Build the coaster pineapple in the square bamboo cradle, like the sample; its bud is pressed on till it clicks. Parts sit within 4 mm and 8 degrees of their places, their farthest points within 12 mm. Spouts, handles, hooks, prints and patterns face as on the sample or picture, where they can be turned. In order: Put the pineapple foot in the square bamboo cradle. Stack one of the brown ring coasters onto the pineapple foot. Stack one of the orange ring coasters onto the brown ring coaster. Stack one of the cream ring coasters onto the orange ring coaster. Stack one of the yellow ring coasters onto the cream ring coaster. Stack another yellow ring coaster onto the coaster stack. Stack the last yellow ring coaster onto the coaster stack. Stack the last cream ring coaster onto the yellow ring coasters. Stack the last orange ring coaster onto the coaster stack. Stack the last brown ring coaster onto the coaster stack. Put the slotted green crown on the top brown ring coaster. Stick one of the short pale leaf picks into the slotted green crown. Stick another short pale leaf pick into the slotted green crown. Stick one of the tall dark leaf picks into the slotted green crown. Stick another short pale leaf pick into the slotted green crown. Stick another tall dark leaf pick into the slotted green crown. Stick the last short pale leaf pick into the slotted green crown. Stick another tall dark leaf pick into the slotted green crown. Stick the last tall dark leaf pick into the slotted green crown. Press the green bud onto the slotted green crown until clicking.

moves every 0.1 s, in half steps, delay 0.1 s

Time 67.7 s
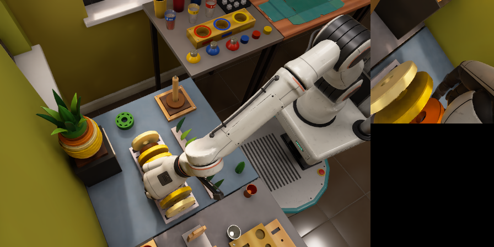C561 R492728318499592540414520452056t522513677i521619678m509562592r486558581l469558574e595614364

R500450500496500499500m500502498r500502498
R500432498490502497500m500502498
R502420502481504492500t501521498i502478498r499502499
R503418510471506488500t501523498i502477498
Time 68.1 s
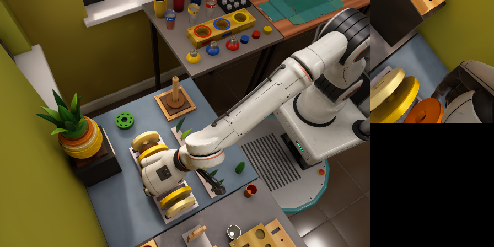C561 R492718317501594535414519452057t522513677i521619678m509564589r486560580l469559573e597611366

R501422524466508486500
R501432536466506486500
R502444551466506486500
R502452561466506484500
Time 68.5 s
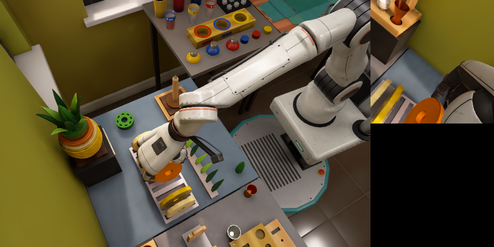C561 R493703322511599512414515452057t522513677i522619678m509564589r485561580l469559573e602606375

R501462571464506483500
R500472581464506485500
R498478591466506486500
R500484597466504486500
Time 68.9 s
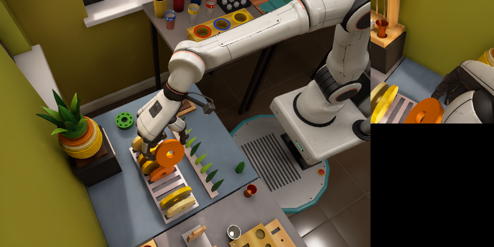C561 R494695338523596482413512452057t522513677i522619678m509564589r485561580l469559573e604604387

R501490603466504484500
R502496607466504484500
R502498609466504484500
R502500611466504484500
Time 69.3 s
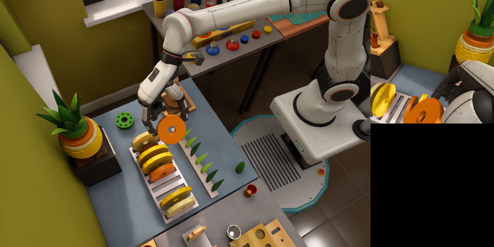C561 R495693356530587461413508452057t522513677i522619678m509564589r485561580l469559573e601605394

R502500609466502484500
R502502609466502484500
R502502609466502484500
R502504607466500484500
